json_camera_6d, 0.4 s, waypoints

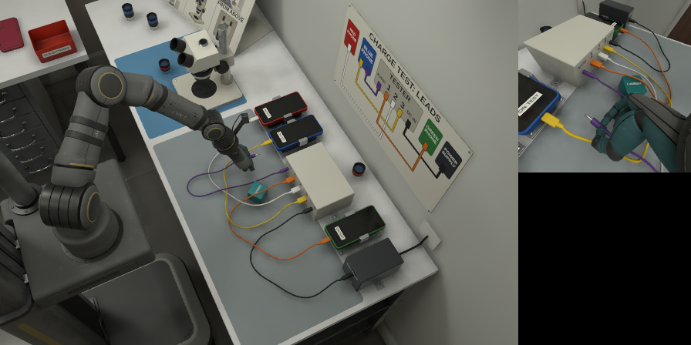R -29 -42 1476, 23 -6 97, 38 92 -3, 0, tips 16 29 90, 16 45 92, 6 38 53. Base. Camera 1300, 0 -50 -87
{"arm": {"position": [-0.029, -0.042, 1.476], "rotation": [0.896, -0.377, -0.233, 0.382, 0.924, -0.029], "gripper": 0.000, "thumb": [0.016, 0.029, 0.090], "index": [0.016, 0.045, 0.092], "middle": [0.006, 0.038, 0.053]}, "base": [0.000, 0.000, 0.000]}

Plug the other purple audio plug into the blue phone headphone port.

{"arm": {"position": [-0.015, -0.047, 1.480], "rotation": [0.905, -0.393, -0.161, 0.396, 0.918, -0.014], "gripper": 0.000, "thumb": [0.017, 0.037, 0.087], "index": [0.017, 0.038, 0.088], "middle": [0.006, 0.037, 0.053]}, "base": [0.000, 0.000, 0.000]}
